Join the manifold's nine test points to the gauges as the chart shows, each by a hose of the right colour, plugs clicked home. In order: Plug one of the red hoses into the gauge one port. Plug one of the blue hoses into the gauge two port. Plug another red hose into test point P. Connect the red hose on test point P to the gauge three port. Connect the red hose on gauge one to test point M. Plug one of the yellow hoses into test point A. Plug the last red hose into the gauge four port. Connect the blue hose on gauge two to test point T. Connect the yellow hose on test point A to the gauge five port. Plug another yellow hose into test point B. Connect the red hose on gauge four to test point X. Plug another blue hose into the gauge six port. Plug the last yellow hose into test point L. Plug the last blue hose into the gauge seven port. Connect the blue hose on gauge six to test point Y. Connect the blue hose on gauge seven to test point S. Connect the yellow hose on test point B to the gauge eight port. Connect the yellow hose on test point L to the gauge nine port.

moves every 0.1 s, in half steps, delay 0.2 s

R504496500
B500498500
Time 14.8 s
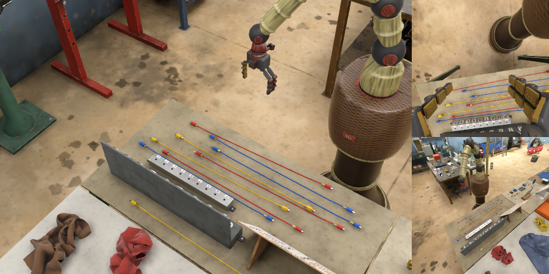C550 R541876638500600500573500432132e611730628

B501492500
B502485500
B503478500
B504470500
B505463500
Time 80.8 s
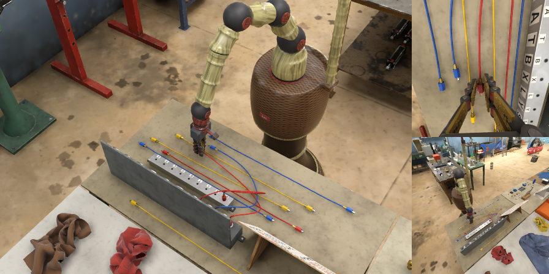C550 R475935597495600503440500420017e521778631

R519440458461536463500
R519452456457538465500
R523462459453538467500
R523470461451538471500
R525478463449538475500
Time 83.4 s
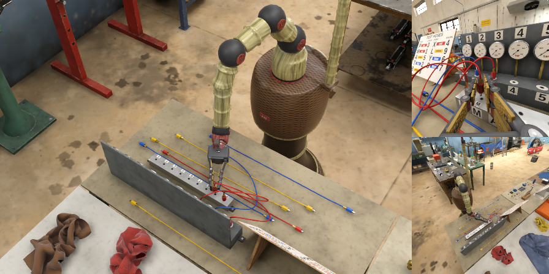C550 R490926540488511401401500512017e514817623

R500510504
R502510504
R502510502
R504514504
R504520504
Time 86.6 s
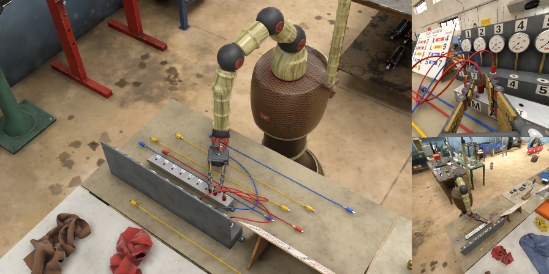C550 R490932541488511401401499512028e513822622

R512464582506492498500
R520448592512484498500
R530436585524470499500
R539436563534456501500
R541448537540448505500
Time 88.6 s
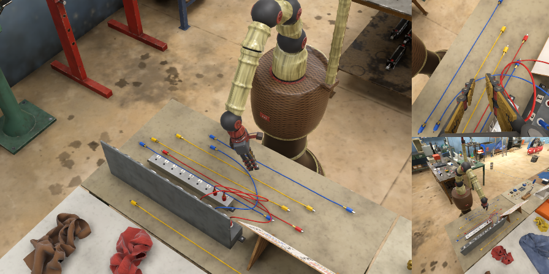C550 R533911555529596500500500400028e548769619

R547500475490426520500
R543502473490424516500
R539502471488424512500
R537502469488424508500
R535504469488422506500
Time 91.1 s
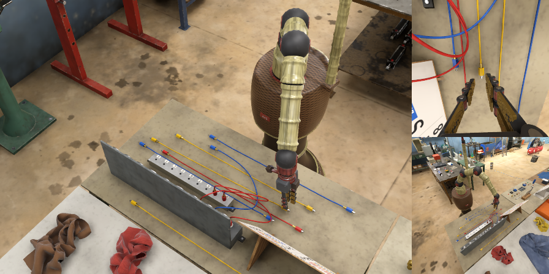C550 R565934521509599494557500582028e569788596

R490532514500498500500
R498524506
R500516502
R500512504
hold
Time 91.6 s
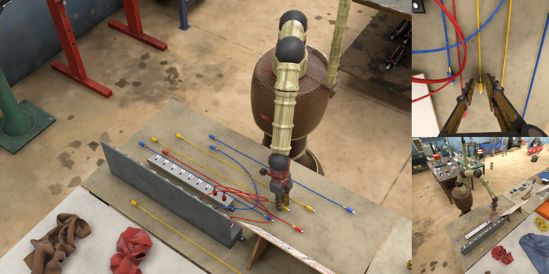C550 R560943524509599495556499583028e566793594

R500500504
hold
hold
R500500504500500500472
hold
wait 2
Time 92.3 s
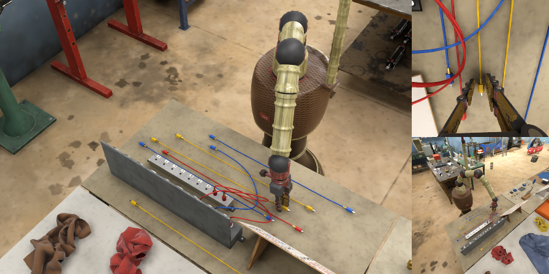C550 R560945524509599495556499583028e566794593

hold
hold
R498500502
hold
hold
hold
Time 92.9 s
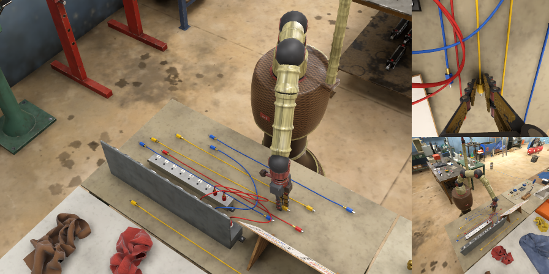C550 R561945525509599495556499583017e566795593

R500486504
R502462510498504500500
R500434520498518500500
R495414532500536502500
R487414540502554502500
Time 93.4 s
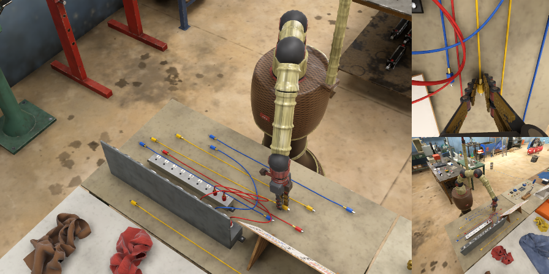C550 R561942525509599494557500582017e566792595

R481428546502568500500
R475448547504576500500
R471460545506578500500
R471468543508580500500
R469472543508580500500
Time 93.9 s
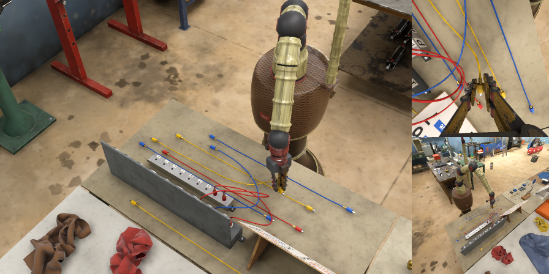C550 R556923536504599491591500542017e567775609

R465476543508578500500
R461478543510578498500
R459480541510578496500
R455482541512578494500
R451486541512578492500
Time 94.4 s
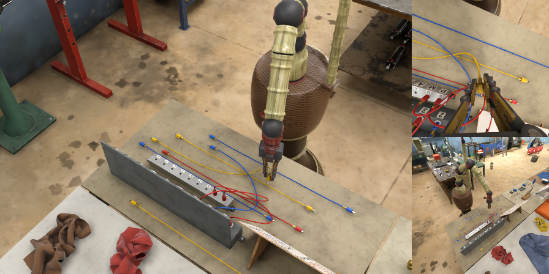C550 R547917547500600497595499469017e565769616

R449486541512576488500
R447488541512574486500
R443488539510572482500
R441488537506572480500
R439490537505570476500
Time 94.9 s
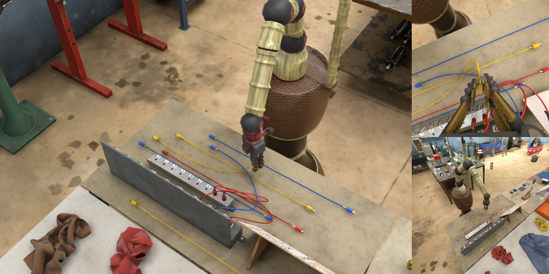C550 R533913557510599505550500413017e555768619

R439492537503568474500
R439492533499568472500
R439492529495566470500
R441494529491564468500
R443496525485562468500
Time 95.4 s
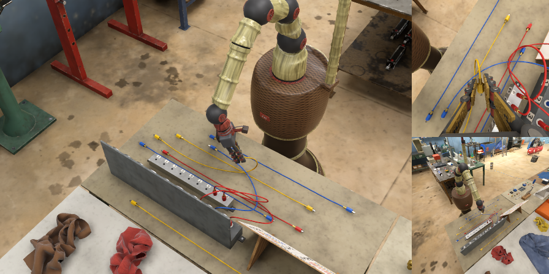C550 R517911566534594494485499401017e538770626

R446496521481562470500
R448498517477560471500
R452500513471558471500
R456502509467558473500
R458504503465558477500
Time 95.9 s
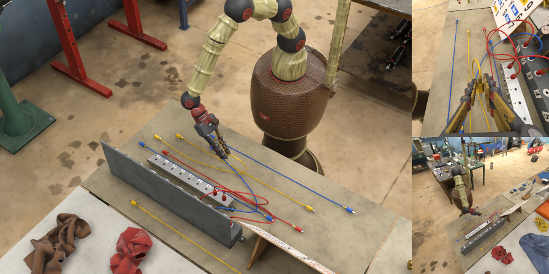C550 R501911571547577457432500426017e521775638

R462508493460556481500
R466512485458554485500
R469518469456554491500
R469526451456552495500
R476538435460548497500e473606439
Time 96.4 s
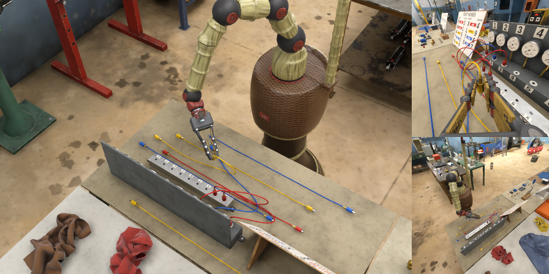C550 R488912570527545415404501471017e509787648

R482546424468540501500
R490546426478528503500
R497538440486514502500
R505524464494506502500
R508508486
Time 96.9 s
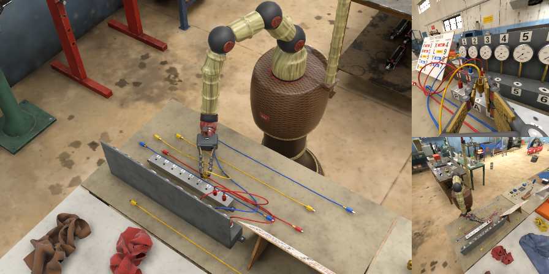C550 R480923553491513401400500509017e505812633

R508498496500500500500
hold
R502498500
hold
R502498502
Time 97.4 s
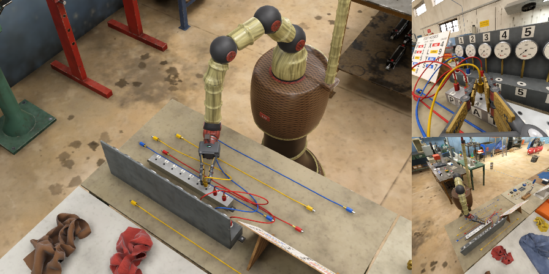C550 R480926548488510401401500512017e506817629

R504504502
R504510502
R502512502
R500508502
R502508502
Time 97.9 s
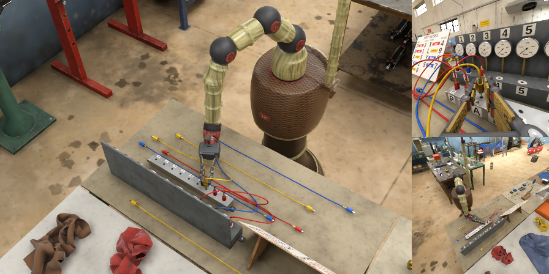C550 R481928548488510401401500512017e506819628

R502510502
R504516504
R506520504
R506522504
R508524504
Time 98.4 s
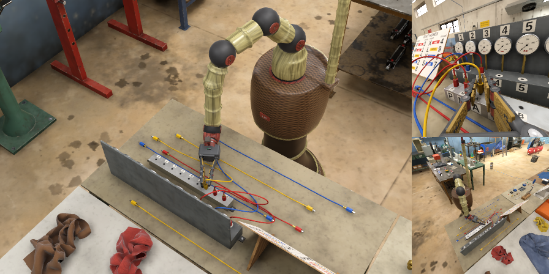C550 R480931548488509401401500512017e505822628

R508526504
hold
hold
R506518502
R506512502
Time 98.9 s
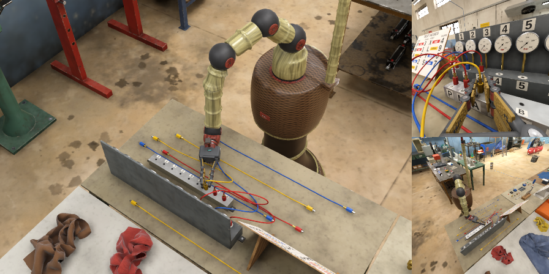C550 R480932548488507401401499512017e504826627

R504504500
R502498500
R502494500
hold
hold
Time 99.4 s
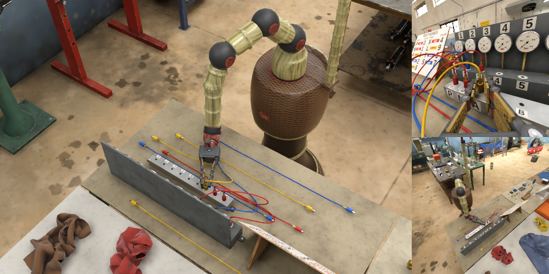C550 R480932548488510401401500512017e505824628

R502494502500500500511
hold
hold
hold
hold
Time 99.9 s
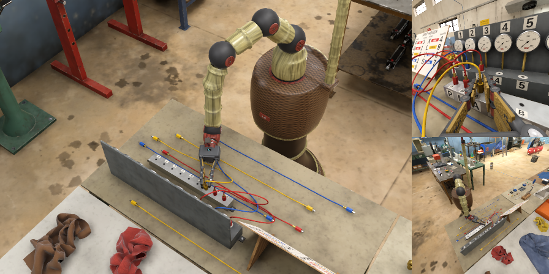C550 R480932548488511401401500512017e505823628

hold
hold
hold
R504496514
R507490540
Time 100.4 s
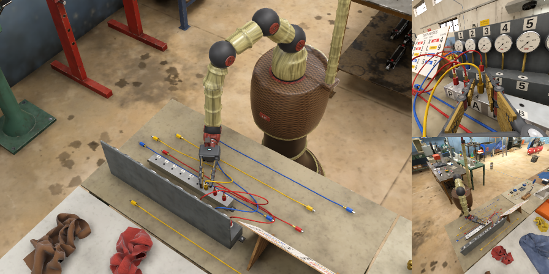C550 R480932548488510401401500512028e505822628

R512476568502496500500
R518458588506490498500
R528446589516478498500
R542436573528464499500
R551438547538454501500
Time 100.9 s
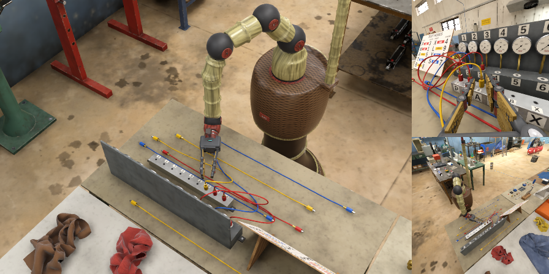C550 R482928561491513401400500509028e503816637

R556452521544448507500
R558466499546444511500
R560474485544442515500
R561480477542442519500
R565484474539440523500
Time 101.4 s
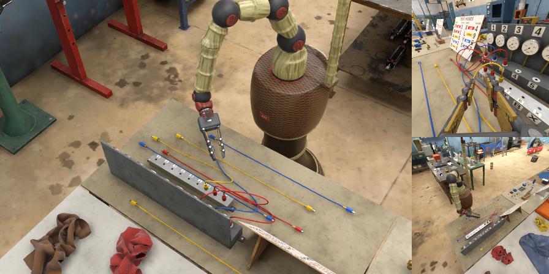C550 R496915572528546415405500469028e511786647

R565484470535440527500
R565488468529440529500
R567490466525438531500
R569492464521438533500
R571492462517436534500
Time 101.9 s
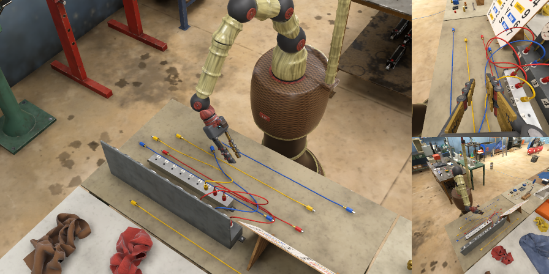C550 R514911565548577459435500424028e527773634

R571494462511436534500
R571494464507434532500
R569496464503432530500
R567496462497430526500
R567500460495430524500
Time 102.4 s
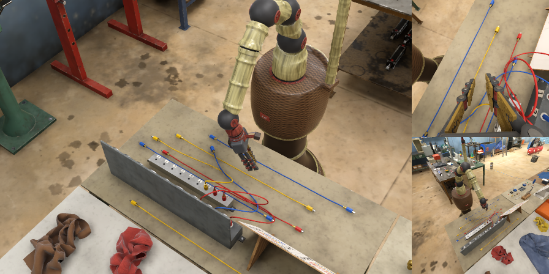C550 R533911555532595497490500400028e546769620

R563500459491428522500
R561500455490426518500
R557500453488426516500
R553504451488424512500
R547504447488424508500
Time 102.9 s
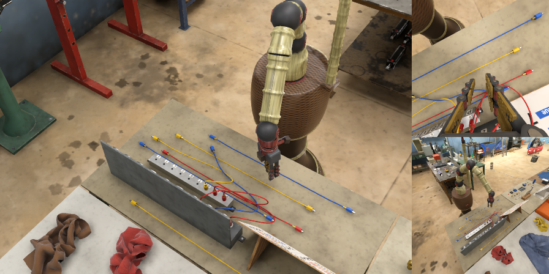C550 R551912543508600505556500417028e564769612

R543504443488424506500
R541504439488422504500
R537508437490422502500
R534510433492422500500
R532512431494422498500
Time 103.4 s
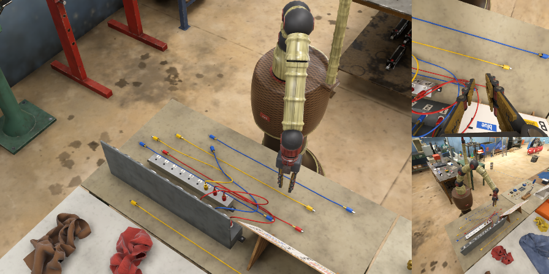C550 R565914527499600496597500476028e574773606

R528516427494422498500
R526522425494424498500
R526534429494428498500
R524546433496432498500
R517552448496448498500
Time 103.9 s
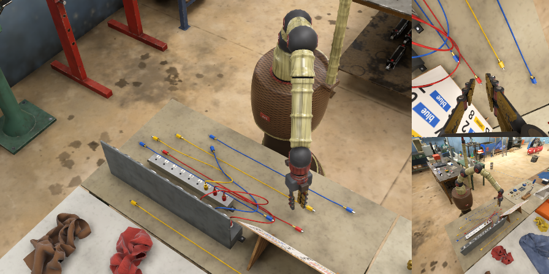C550 R573919507504600493588500548028e576785595

R511552472498470498500
R502536490498486500500
R500514500
hold
hold
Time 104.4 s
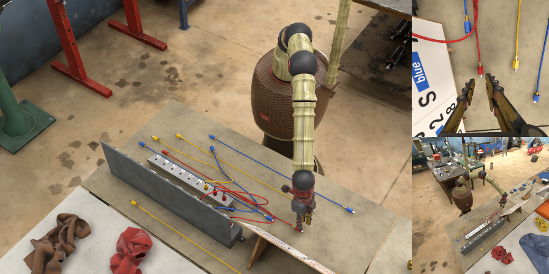C550 R578932494508600495562499579028e577801584

hold
hold
hold
R498496504
hold
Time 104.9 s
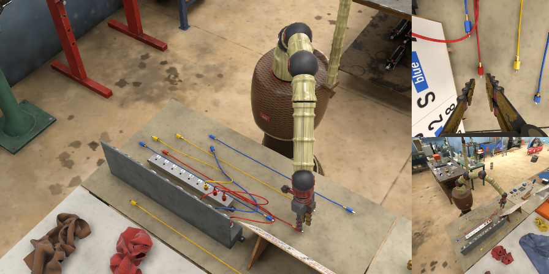C550 R578933494508599494562500579028e577801584

hold
hold
R488508516498498500500
R475524527498494500500
R471534529
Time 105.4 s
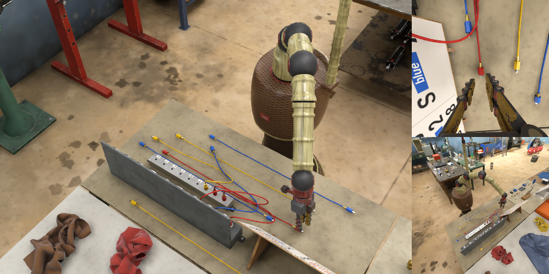C550 R577933495508599494562500579028e576801584

R477534521500496500500
R490532516
R498524506
R500516504
R500510504
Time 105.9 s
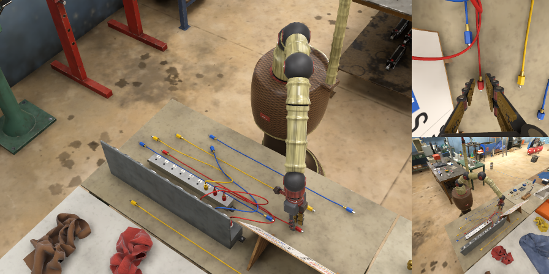C550 R572942500509599494559500581028e573804584

R500504504
hold
hold
R500500502498500500472
hold
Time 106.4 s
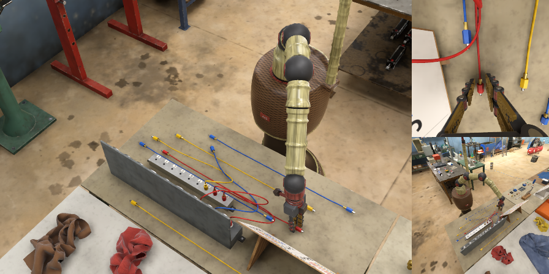C550 R572945500508599494559500581028e573806583

hold
hold
hold
hold
hold
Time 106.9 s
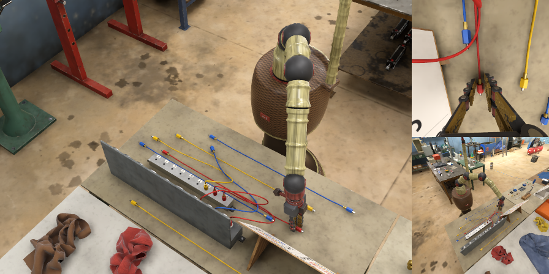C550 R572945500509599494559500581018e573806583

hold
R502486508
R506464518500504500500
R507436534500516500500
R505414554500532500500
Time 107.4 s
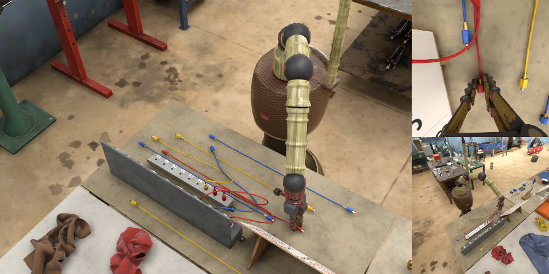C550 R572944500509599493559501581017e573805583

R496414568502550500500
R486428576504566500500
R478446574506574500500
R470458571506578500500
R466466569508580500500
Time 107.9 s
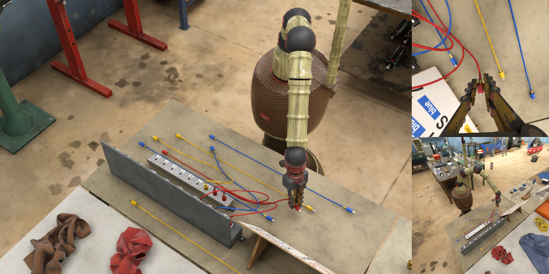C550 R571924516505599490588501548017e574784597

R462472567508580500500
R456476565510580498500
R451478563510580498500
R447480563512580496500
R443484563512580494500
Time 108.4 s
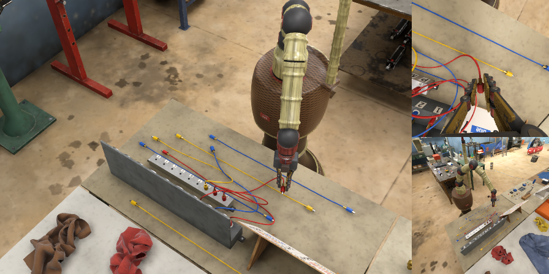C550 R560917534500600495597499476017e572773608

R437486559512576490500
R431486556512574488500
R427486554512574486500
R425488552510572482500
R423488548509570478500
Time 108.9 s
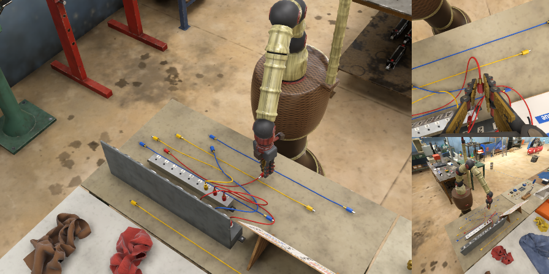C550 R543913549508600504556499417017e561769615

R419488544507568476500
R415490540503566474500
R415492536499566472500
R415492530495564472500
R415494524491564470500
